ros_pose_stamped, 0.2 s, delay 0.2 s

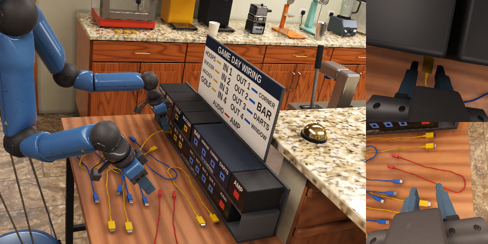R 406 -422 985, 59 9 -81, 16 -99 0, 34. L 658 112 876, 40 -1 -92, 0 -100 1, 34. Base. Camera 76 -1300 1662, 38 81 -44, 92 -36 14
right_pose: {position: {x: 0.4060, y: -0.4218, z: 0.9851}, orientation: {x: -0.947, y: -0.076, z: -0.311, w: 0.024}}
right_gripper: {position: 0.0339}
left_pose: {position: {x: 0.6576, y: 0.1124, z: 0.8762}, orientation: {x: 0.979, y: -0.001, z: 0.204, w: 0.003}}
left_gripper: {position: 0.0338}
base: {forward: 0.0000, left: 0.0000, turn_left: 0.000}

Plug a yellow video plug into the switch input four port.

right_pose: {position: {x: 0.4303, y: -0.4089, z: 0.9834}, orientation: {x: -0.952, y: 0.066, z: -0.298, w: -0.021}}
left_pose: {position: {x: 0.6146, y: 0.1565, z: 0.9038}, orientation: {x: 0.975, y: -0.032, z: 0.220, w: 0.014}}
base: {forward: -0.0001, left: 0.0000, turn_left: 0.000}
